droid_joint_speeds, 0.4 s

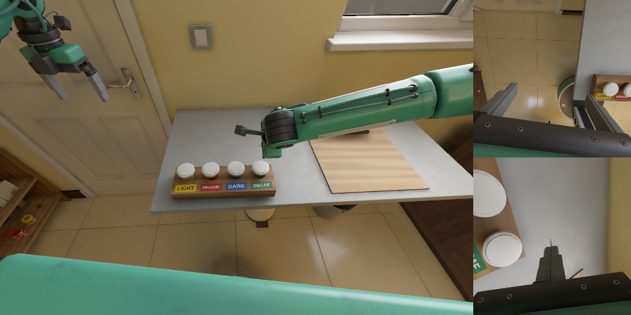R joints 106 25 -115 119 56 -67 7, 577 -47 137, 57 7 -82, 81 11 58, 0. L joints 114 69 -96 97 -79 106 -151, 544 465 310, 0 0 -100, 0 -100 0, 110. Torso joints 653. Base. Camera 133 9 580, 65 6 -76, 9 -100 0

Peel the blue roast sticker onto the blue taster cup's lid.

[0.01, -0.44, 0.23, -0.18, 0.62, -0.16, 0.00, 1.00, 0.04, 0.00, -0.05, 0.00, 0.01, -0.01, 0.00, 0.00, -0.001, 0.000, 0.000, 0.000]
